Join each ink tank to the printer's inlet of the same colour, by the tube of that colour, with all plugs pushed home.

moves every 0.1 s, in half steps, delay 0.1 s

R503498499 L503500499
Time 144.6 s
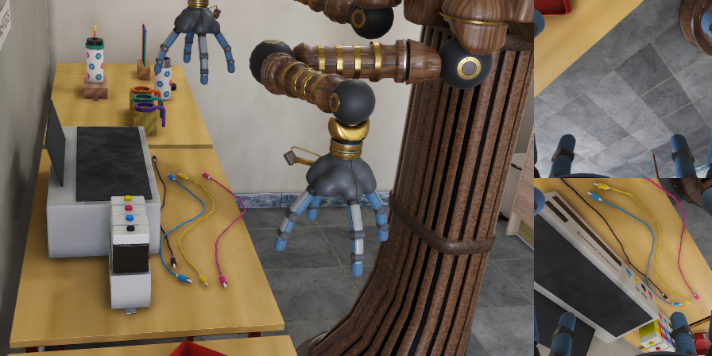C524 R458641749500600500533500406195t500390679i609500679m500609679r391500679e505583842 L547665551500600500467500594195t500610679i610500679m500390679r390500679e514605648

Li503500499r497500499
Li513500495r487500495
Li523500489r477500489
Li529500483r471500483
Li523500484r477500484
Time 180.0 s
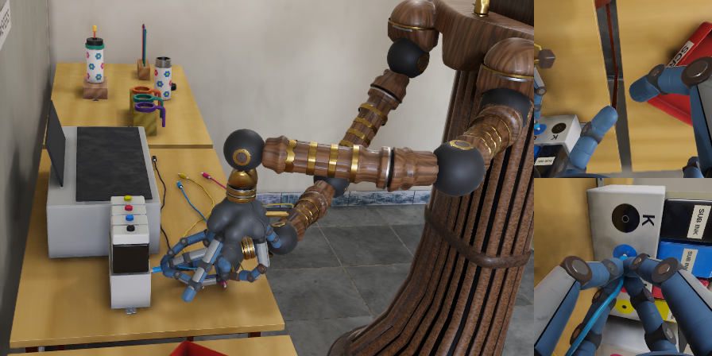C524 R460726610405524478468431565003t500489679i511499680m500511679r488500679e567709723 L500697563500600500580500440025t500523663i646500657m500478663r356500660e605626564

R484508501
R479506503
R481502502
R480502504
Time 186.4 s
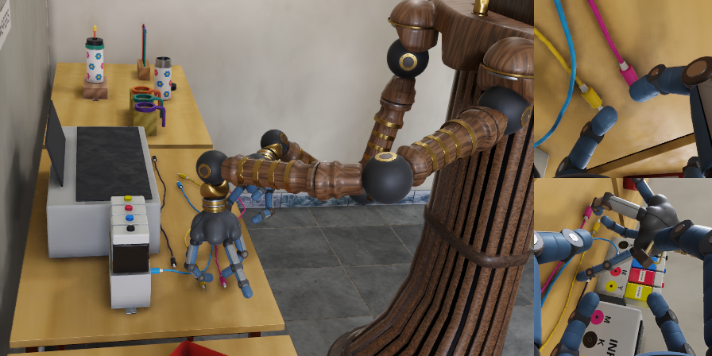C524 R501706663471527408427432502094t500444679i557500679m500557679r443500679e601736773 L492734615510598484584500554026t500523663i646500657m500478663r356500660e579645586

L506484501
L490474497e489482508
L471472490
L449474481
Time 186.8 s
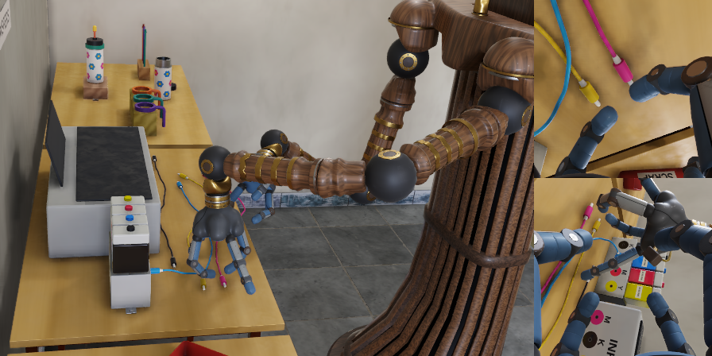C524 R501706663471527408427432502094t500444679i557500679m500557679r443500679e601736773 L489730614510598484584500555026t500523663i646500657m500478663r356500660e578642587

L437482475
L437494475
L452508480
L474518489
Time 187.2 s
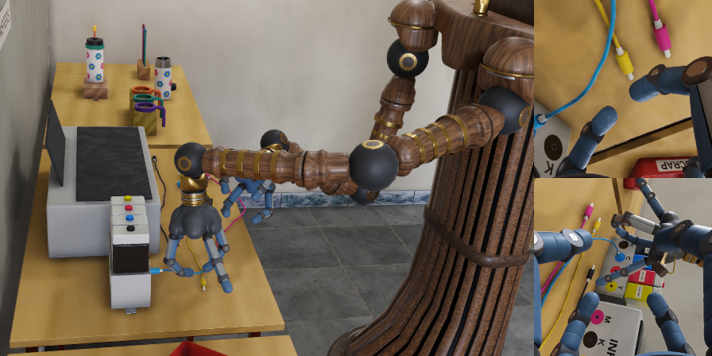C524 R500706663471528408427432502094t500444679i557500679m500557679r443500679e601736773 L475729608511598485584499555026t500523663i646500657m500478663r356500660e569642597

L490522497e487508522
L502522501
L513514502
L521506504
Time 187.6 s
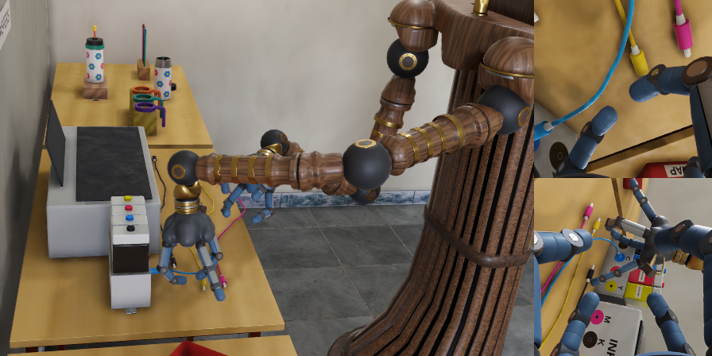C524 R501706663471527408427432502094t500444679i557500679m500557679r443500679e601736773 L476734608511598484584500555026t500523663i646500657m500478663r356500660e569644599

L526498506
L526492506
L519478507
L506464510502502501500
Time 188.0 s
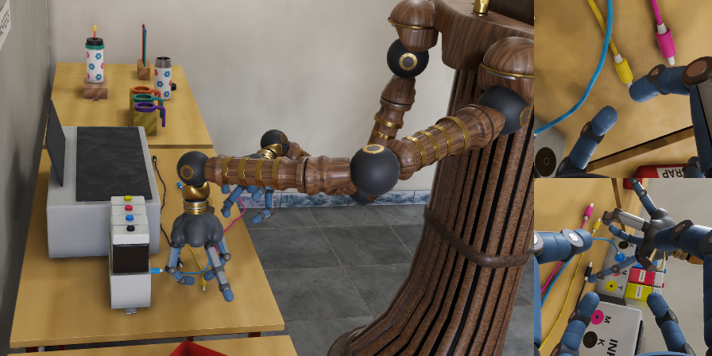C524 R501706663471527408427432502094t500444679i557500679m500557679r443500679e601736773 L480731609510598484584500554026t500523663i646500657m500478663r356500660e572643593

L494460521504506502500
L482462540508510502500e485482517
L470472563512516504500e473490531
L461484581513520506500e474504538
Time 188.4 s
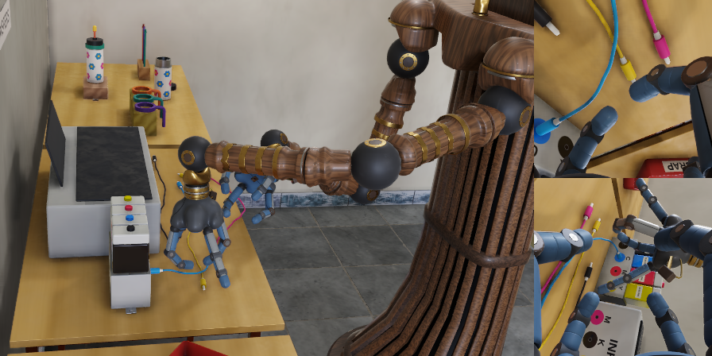C524 R501706663471528408427432502094t500444679i557500679m500557679r443500679e601736773 L476724617507599489588499548026t500523663i646500657m500478663r356500660e570640595

L460496588514522507500e475512541
L463498578514520507500e472510542
L473496558511516505500
L483496538506510505500
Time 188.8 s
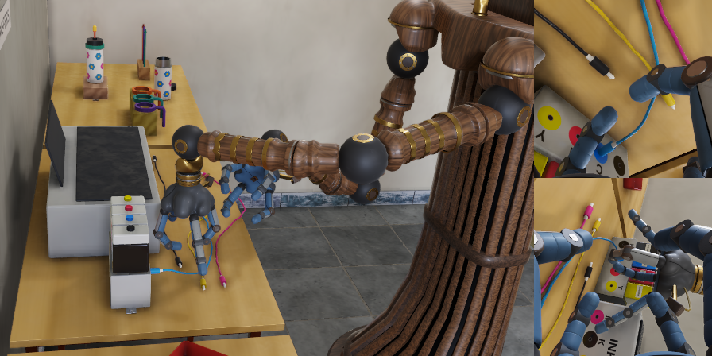C524 R501706663471527408427432502094t500444679i557500679m500557679r443500679e601736773 L467724634502600498594499534026t500523663i646500657m500478663r356500660e565641603

L493498519504504504500
hold
hold
hold
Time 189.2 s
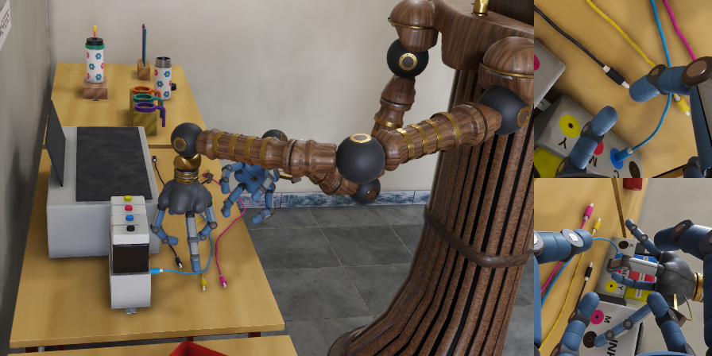C524 R501706663471527408427432502094t500444679i557500679m500557679r443500679e601736773 L466724637500600500595500532026t500523663i646500657m500478663r356500660e565642604

Rt500503500i497500500m500497500r504500500 L502508501499500502500
Rt500509500i491500500m500491500r509500500 L499522502498500504500
Rt500512500i488500500m500488500r513500500 L498540499498498508500
Rt500510500i489500500m500489500r511500500 L498554499497496510500
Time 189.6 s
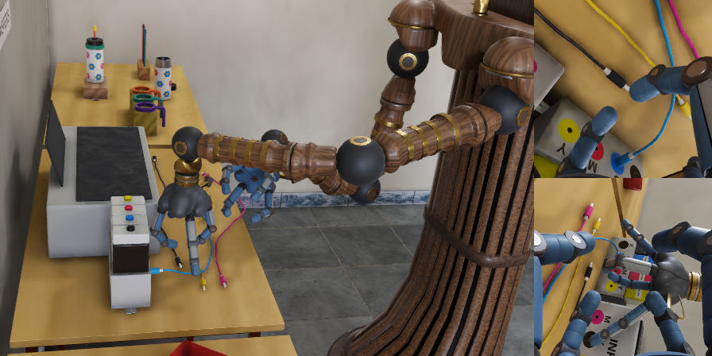C524 R501706663471527408427432502075t500453679i548500679m500548679r453500679e601736773 L465731637496600499594504533026t500523663i646500657m500478663r356500660e566645603

Rt500507498i490500497m500491497r510500497 L498554499496496507500e504524506
Rt500502500i498500500m500499500r502500500 L500546500497498505500
Rt500503499i496500499m500496499r505500499 L500526500
Rt500510497i485500496m500486496r515500495 L503514499
